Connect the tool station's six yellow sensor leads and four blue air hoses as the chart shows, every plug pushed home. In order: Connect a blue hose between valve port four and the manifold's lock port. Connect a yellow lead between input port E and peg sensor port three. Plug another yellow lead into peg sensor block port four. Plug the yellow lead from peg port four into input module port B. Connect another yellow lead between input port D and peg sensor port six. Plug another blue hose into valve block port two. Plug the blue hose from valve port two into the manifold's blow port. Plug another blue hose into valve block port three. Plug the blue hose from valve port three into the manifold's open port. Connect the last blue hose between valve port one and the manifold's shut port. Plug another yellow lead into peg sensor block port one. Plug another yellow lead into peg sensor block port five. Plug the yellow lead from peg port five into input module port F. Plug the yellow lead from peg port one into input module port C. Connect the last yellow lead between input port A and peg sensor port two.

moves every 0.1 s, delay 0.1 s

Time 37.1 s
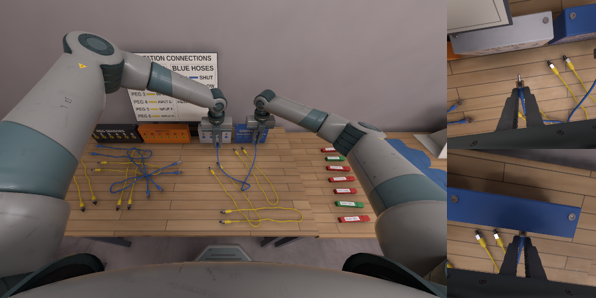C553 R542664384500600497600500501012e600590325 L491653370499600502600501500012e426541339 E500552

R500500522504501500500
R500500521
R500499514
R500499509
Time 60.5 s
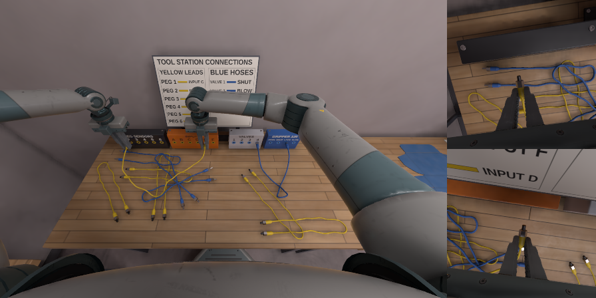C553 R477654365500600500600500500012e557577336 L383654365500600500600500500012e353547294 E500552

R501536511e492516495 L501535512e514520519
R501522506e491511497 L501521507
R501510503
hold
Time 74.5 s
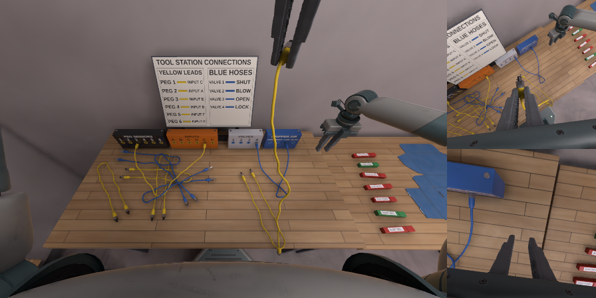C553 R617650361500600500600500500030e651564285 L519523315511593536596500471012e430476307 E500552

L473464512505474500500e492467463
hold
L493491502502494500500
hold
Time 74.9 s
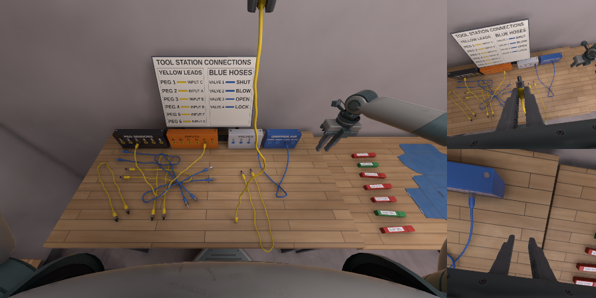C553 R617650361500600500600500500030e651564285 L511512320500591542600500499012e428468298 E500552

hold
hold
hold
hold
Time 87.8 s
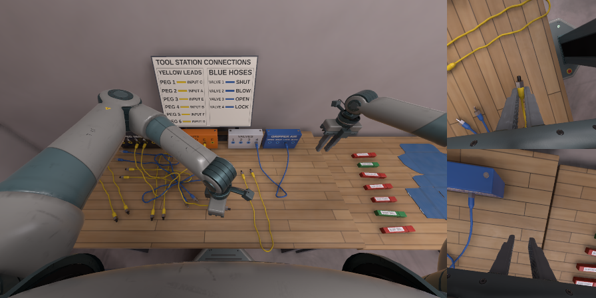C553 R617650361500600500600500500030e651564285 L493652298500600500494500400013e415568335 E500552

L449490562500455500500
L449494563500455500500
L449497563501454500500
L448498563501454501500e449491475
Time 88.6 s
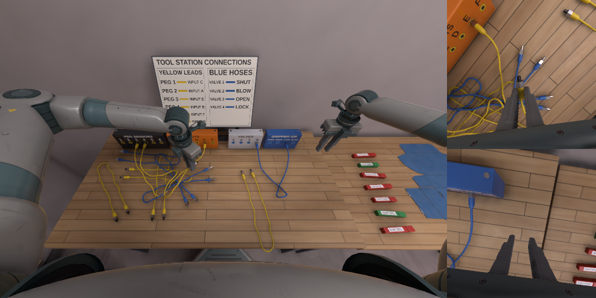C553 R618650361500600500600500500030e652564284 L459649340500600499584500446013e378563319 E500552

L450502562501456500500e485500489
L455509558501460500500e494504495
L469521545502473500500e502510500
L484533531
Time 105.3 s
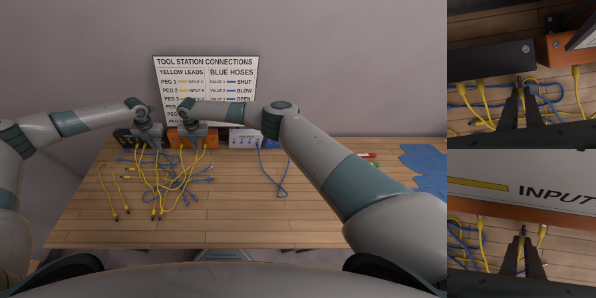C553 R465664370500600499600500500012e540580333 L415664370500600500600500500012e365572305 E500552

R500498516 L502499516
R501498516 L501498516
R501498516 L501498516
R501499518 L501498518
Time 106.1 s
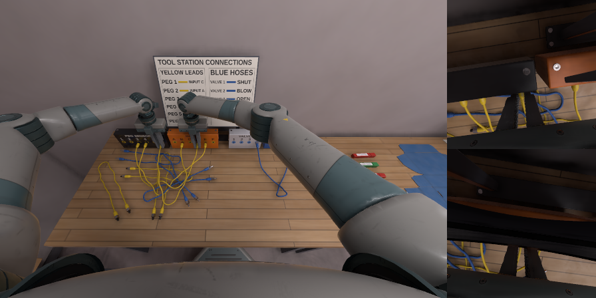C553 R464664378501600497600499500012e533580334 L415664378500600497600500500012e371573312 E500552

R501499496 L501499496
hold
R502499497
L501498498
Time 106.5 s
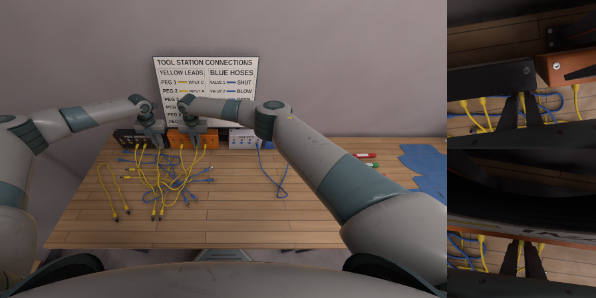C553 R464664375500600499600500500012e536579332 L415664375500600499600500500012e369572308 E500552

L501498498501500500500
hold
hold
R502499497500500500518 L501498498500500500518
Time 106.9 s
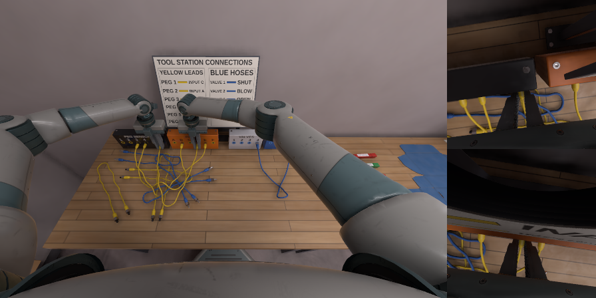C553 R465664375500600500600500500012e537579332 L415664375500600500600500500012e369572308 E500552

hold
hold
hold
R501493493 L501493493
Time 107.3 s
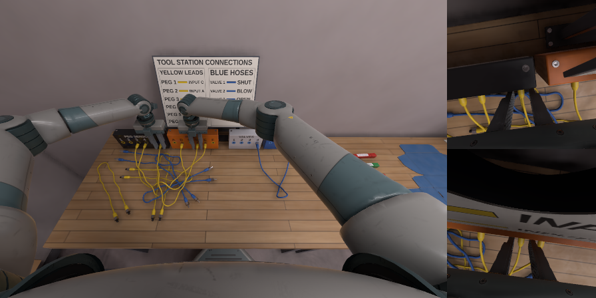C553 R465664375500600500600500500030e537579333 L415664375500600500600500500030e368572308 E500552

R502482483 L502483482500501500500
R512472474 L509473467501509500500
R529467468 L521469451501523500500
R548471471 L534475443500539500500e488489490
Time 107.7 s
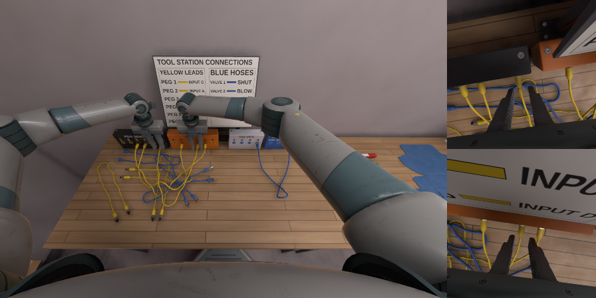C553 R468657368500600500600500500030e546575335 L418657366500600501600500490030e364569303 E500552

R563480480 L544486443500551500500e496492498
R572489488e572493501 L551496447499559500500
R576495493499500500500e572493497 L553502449499563500500
R576496494 L554503450499564500500
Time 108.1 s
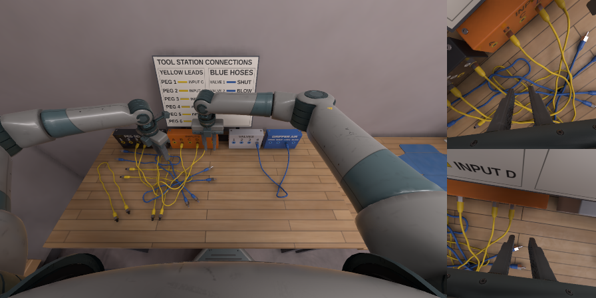C553 R489652364500600501600500500030e569572337 L433654349500600501575501434030e363567304 E500552

R576496493 L553503449499564500500
R576495493 L553502449499563500500
R576495493e566493481 L553502449500563500500e532504527
R576496494e564492478 L554502450500563500500
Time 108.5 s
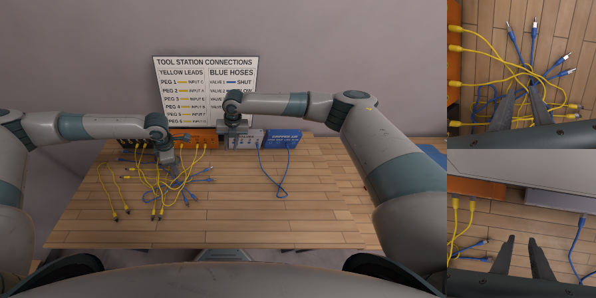C553 R514651362500600501600500501030e593570332 L450655332500600501510501401030e371568311 E500552

R575496494e562491475 L553503450500562500500
R568496495 L548503455499556500500
R556497495 L539502462499547500500
R539497496 L527501473499533500500
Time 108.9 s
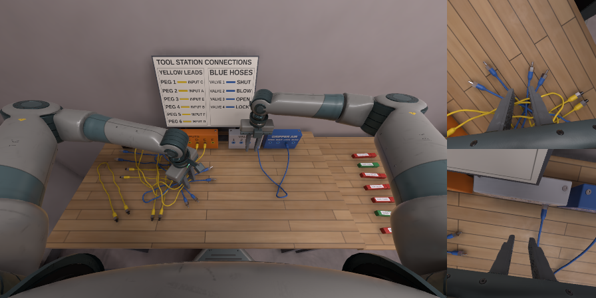C553 R537650361499600500600501500030e612568323 L466657318500600501446500416030e384570321 E500552

R521498497 L514500484500518500500
hold
L501499497500502499500
hold
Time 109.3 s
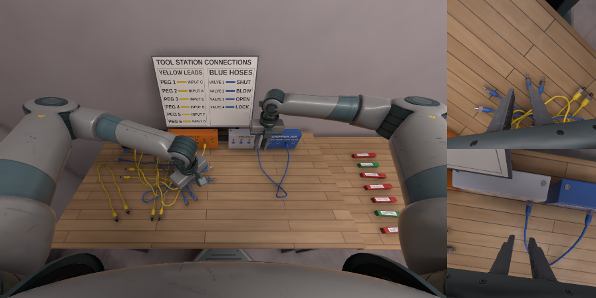C553 R542649360500600500600500501030e616567321 L470657314500600501433500425030e388570324 E500552

hold
hold
hold
L500500499
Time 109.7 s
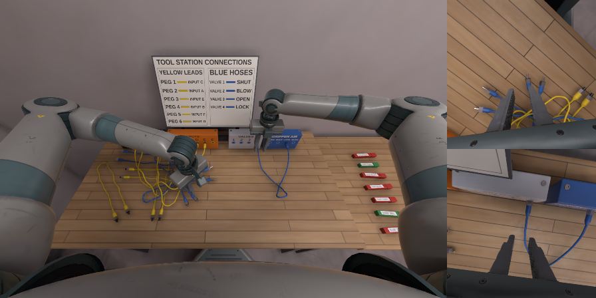C553 R542649360500600500600500500030e616567321 L470657314500600500433500425030e388570324 E500552

R499499499 L499500500
hold
R499499499
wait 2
L493511497
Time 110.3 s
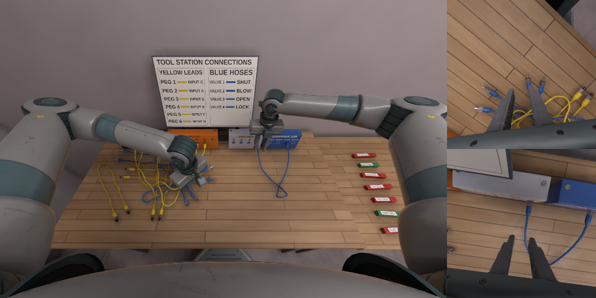C553 R542649360500600500600500500030e616567321 L470657314500600500433500425030e388570323 E500552

L486524496500501500500
L482536495
L484540496
L490538497
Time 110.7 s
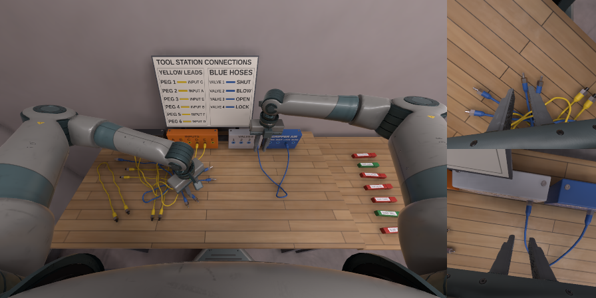C553 R542649360500600500600500500030e616567321 L465667313500600500433500426030e384576320 E500552

L495532499
L498520499
hold
L500503499
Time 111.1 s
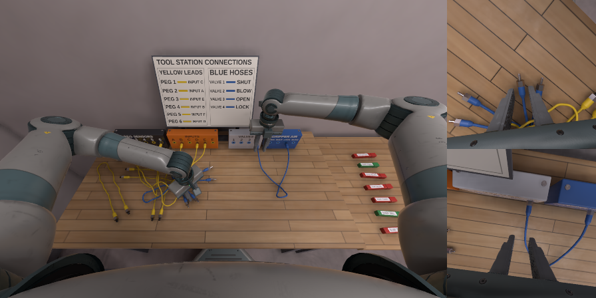C553 R542649360500600500600500500030e616567321 L464675313500600500433500426030e384581318 E500552

hold
hold
hold
L500499499500500500470
hold
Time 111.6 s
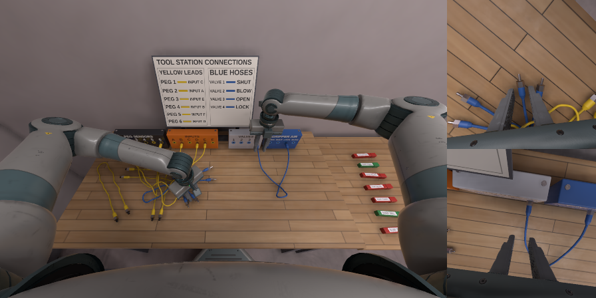C553 R542649360500600500600500500030e616567321 L464676313500600500433500426030e384582318 E500552

hold
hold
L500491499
L500477499
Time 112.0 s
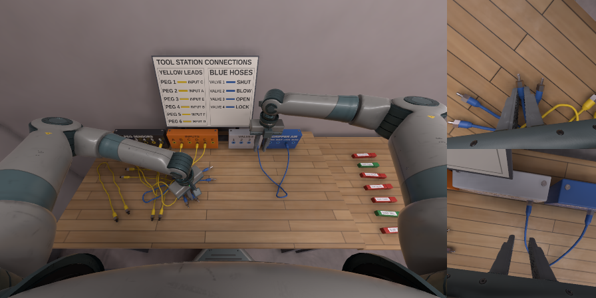C553 R542649360500600500600500500030e616567321 L464676313500600500433500426012e384581318 E500552

L499458500500497500500e496471506
L498440501499494500500
L497428503499488499500
L496422505498481498500
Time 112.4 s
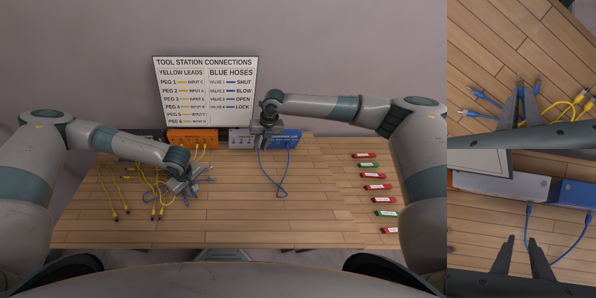C553 R542649360500600500600500500030e616567321 L464661313501600500436501423012e381570319 E500552

L494420508498473497500
L492420511497466496500
Re498502501 L490420513497461495500e475452484
L490420515498457495500e475453481
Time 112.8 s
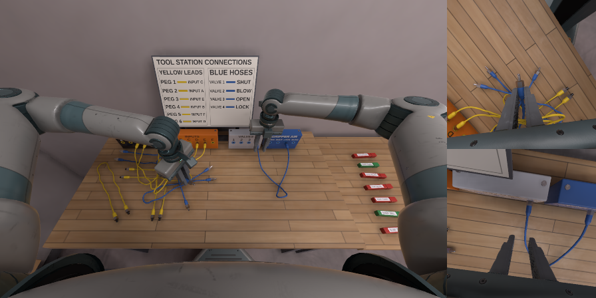C553 R542649360500600500600500500030e616567321 L462635317505600499463501407012e373554316 E500552

L490420515499456494500e476453478
L490420516499456494500
L490420516500456494500
L490420517501456495500
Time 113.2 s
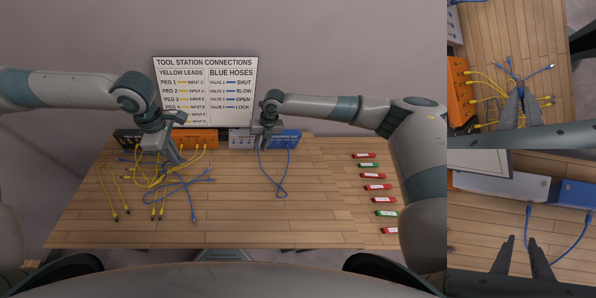C553 R542650360500600500600500501030e616568321 L458608322512599502513500401012e365539308 E500552

L492420516502456495500
L494420514503457495500e497455483
L502420509504459495500e504451487
L512421501504461495500e514446492
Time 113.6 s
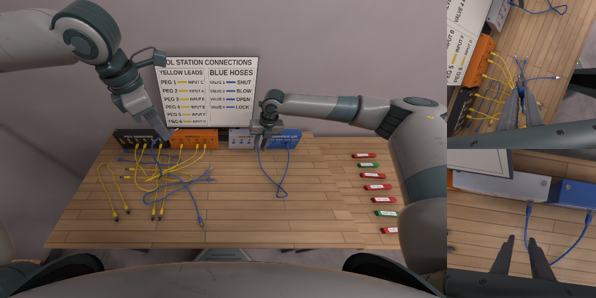C553 R542650360500600500600500500030e616568321 L455582328515598512560500420012e364524301 E500552

L525425493505466495500e526443498
L536430485506470496500e536439501
L543435480506474497500e544437501
L547438477506476497500
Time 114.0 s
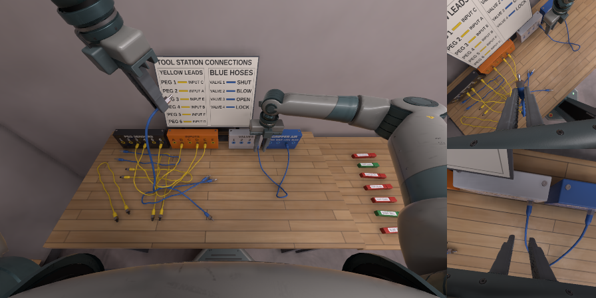C553 R542650360500600500600500500030e616568321 L464557326513596524586500450012e374503301 E500552

L548439475506477497500
L548440474507478497500
L547440474507478497500
L546441475507478498500
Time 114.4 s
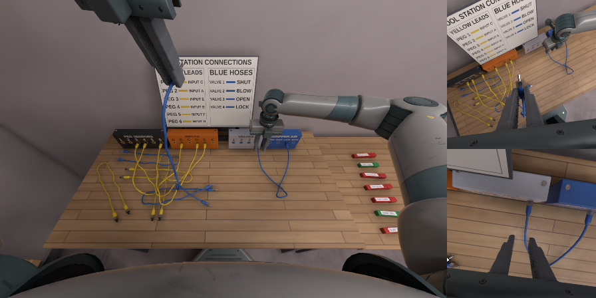C553 R542650360500600500600500500030e616568321 L479536319508594534597501475012e392481297 E500552

L541446477506480499500
L534456481505484499500e548459474
L523469487504489499500e533473480
L512483492
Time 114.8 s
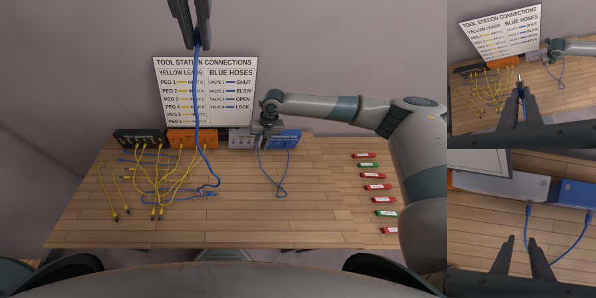C553 R542650360500600500600500500030e616568322 L492520312501591541600501497012e409466289 E500552

hold
hold
L498499499500500500500
hold
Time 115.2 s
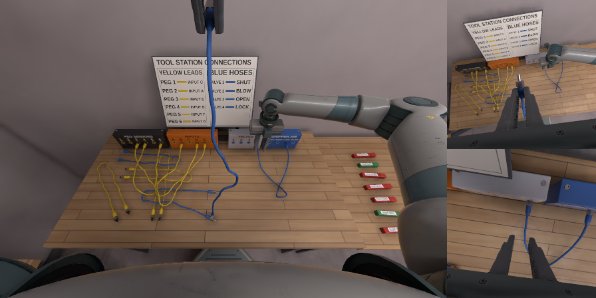C553 R542650360500600500600500500030e616568321 L495517311500591542600500500012e411465287 E500552

hold
hold
hold
hold
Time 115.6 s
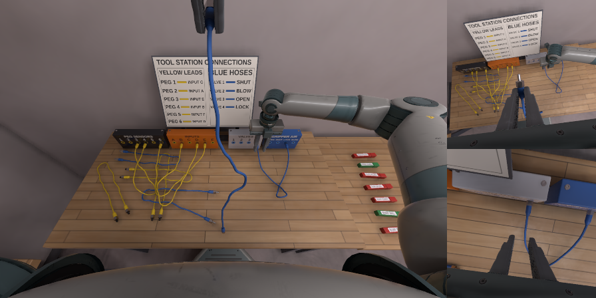C553 R542650360500600500600500500030e616568321 L495517311500591542600500500012e411464287 E500552

hold
hold
hold
hold
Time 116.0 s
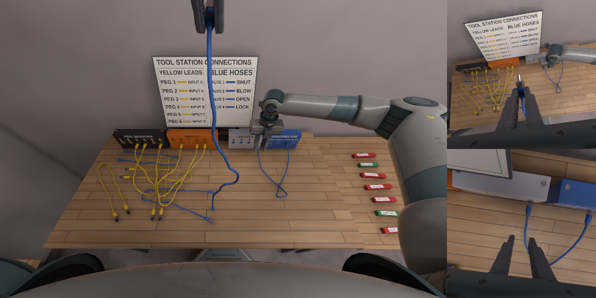C553 R542650360500600500600500500030e616568321 L495517311500591542600500500012e411464287 E500552

hold
hold
hold
hold
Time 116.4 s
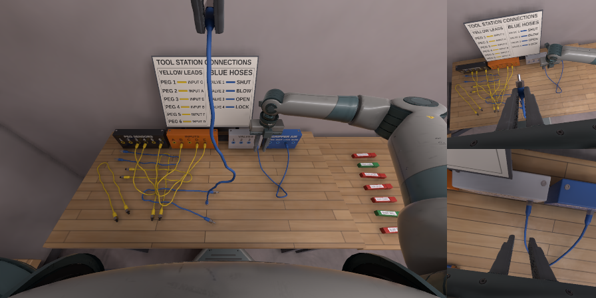C553 R542650360500600500600500500030e616568321 L495517311500591542600500500012e411464287 E500552

hold
hold
hold
hold
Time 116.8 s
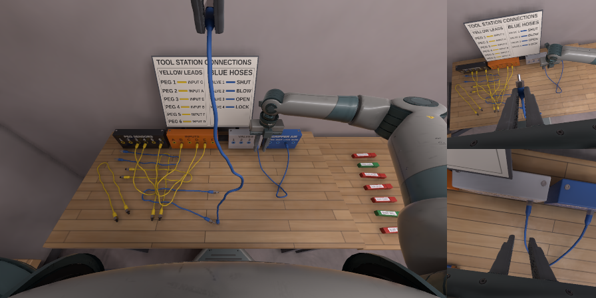C553 R542650360500600500600500500030e616568321 L495517311500591542600500500012e411464287 E500552

hold
hold
hold
hold
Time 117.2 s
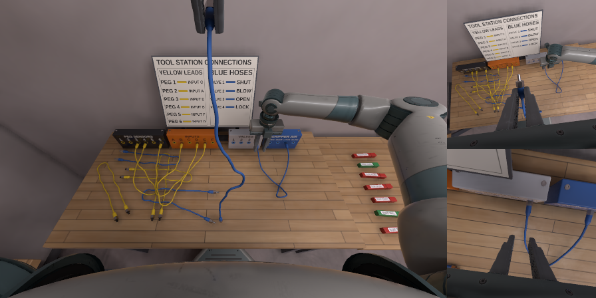C553 R542650360500600500600500500030e616568321 L495517311500591542600500500012e411464287 E500552

hold
hold
hold
hold
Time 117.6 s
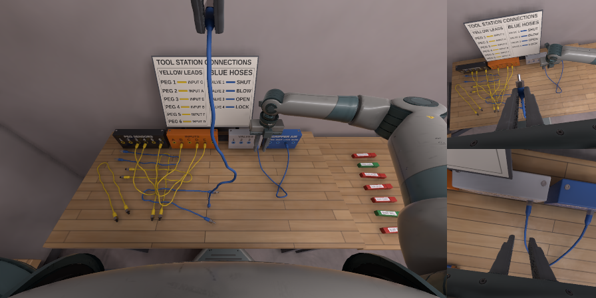C553 R542650360500600500600500500030e616568321 L495517311500591542600500500012e411464287 E500552

hold
hold
hold
hold
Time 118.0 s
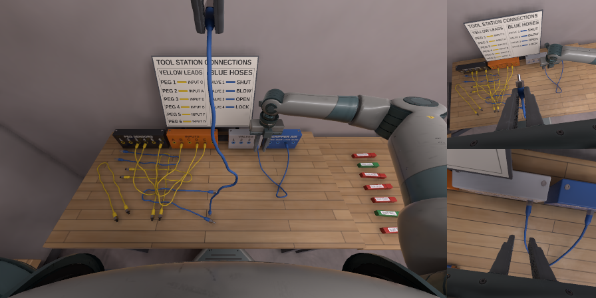C553 R542650360500600500600500500030e616568321 L495517311500591542600500500012e411464287 E500552

hold
hold
hold
hold
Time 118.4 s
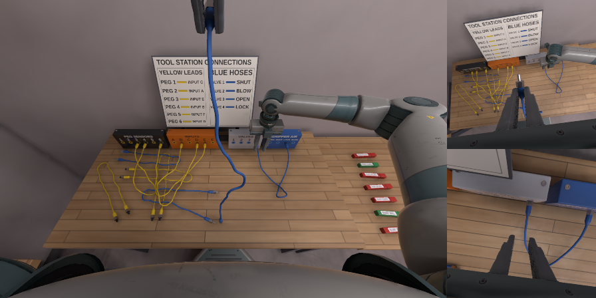C553 R542650360500600500600500500030e616568321 L495517311500591542600500500012e411464287 E500552

hold
hold
hold
hold
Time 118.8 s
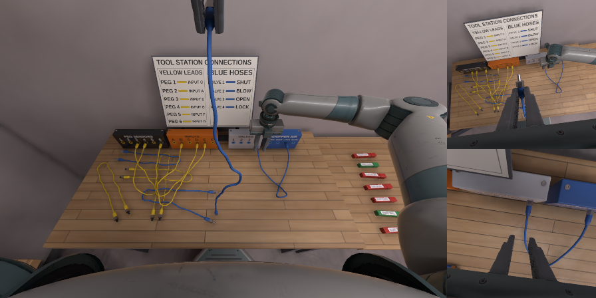C553 R542650360500600500600500500030e616568321 L495517311500591542600500500012e411464287 E500552

hold
hold
hold
hold
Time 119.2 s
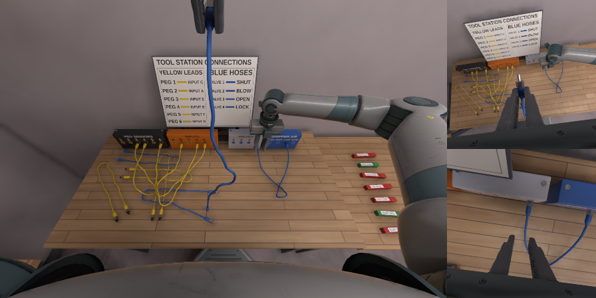C553 R542650360500600500600500500030e616568321 L495517311500591542600500500012e411464287 E500552

hold
hold
hold
hold
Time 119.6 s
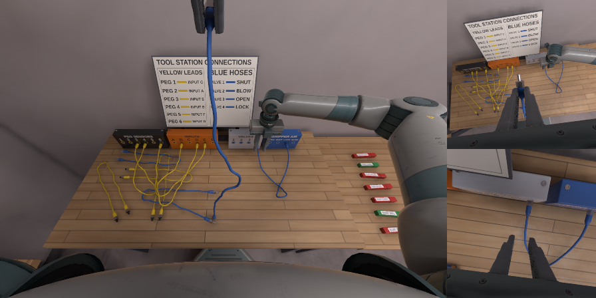C553 R542650360500600500600500500030e616568321 L495517311500591542600500500012e411464287 E500552

hold
hold
hold
hold
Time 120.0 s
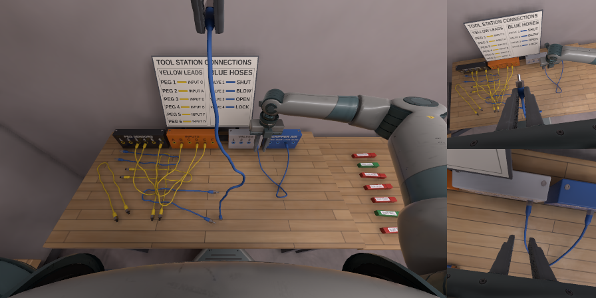C553 R542650360500600500600500500030e616568321 L495517311500591542600500500012e411464287 E500552

hold
hold
hold
hold
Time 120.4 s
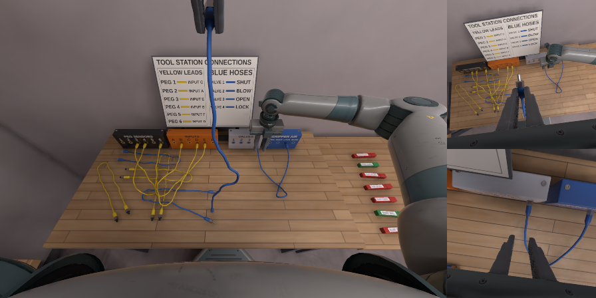C553 R542650360500600500600500500030e616568321 L495517311500591542600500500012e411464287 E500552

hold
hold
hold
hold
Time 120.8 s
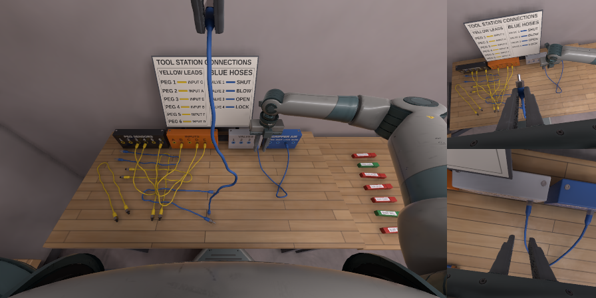C553 R542650360500600500600500500030e616568321 L495517311500591542600500500012e411464287 E500552

hold
hold
hold
hold
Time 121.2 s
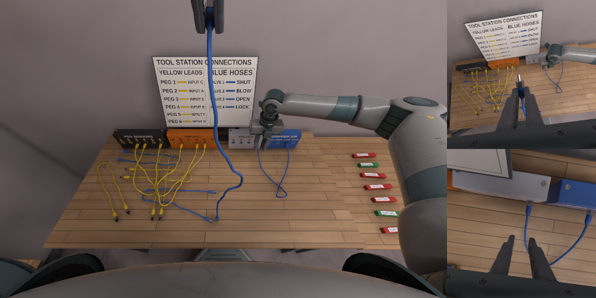C553 R542650360500600500600500500030e616568321 L495517311500591542600500500012e411464287 E500552

hold
hold
hold
hold
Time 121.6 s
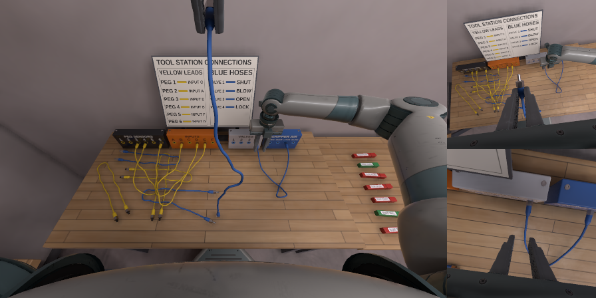C553 R542650360500600500600500500030e616568321 L495517311500591542600500500012e411464287 E500552

hold
hold
hold
hold
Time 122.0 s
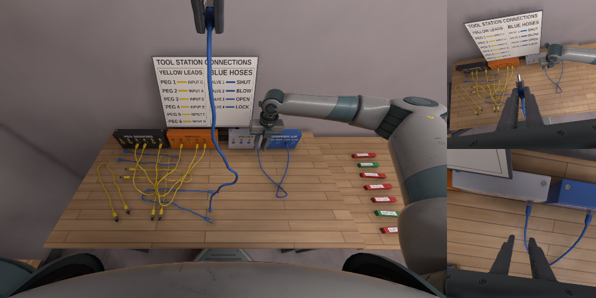C553 R542650360500600500600500500030e616568321 L495517311500591542600500500012e411464287 E500552

hold
R512499499 L502514494497500500500
R527499499 L505530490495500500500
R547499499e532495478 L509550484491500500500
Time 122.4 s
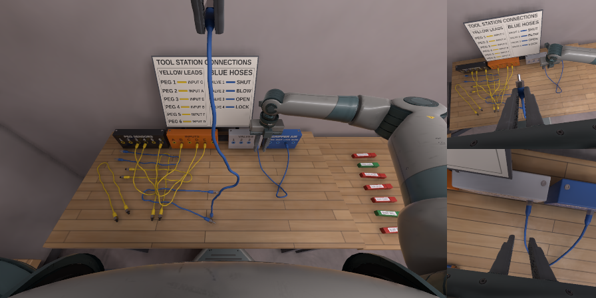C553 R544649360500600500600500501030e619568320 L495519310500591541600500500012e412465289 E500552

R561499499e538493472 L513564480488500500500
R569499499e543491466 L515573476486500500500
R569499499 L515577475485500500500
R559499499 L515578477485500500500
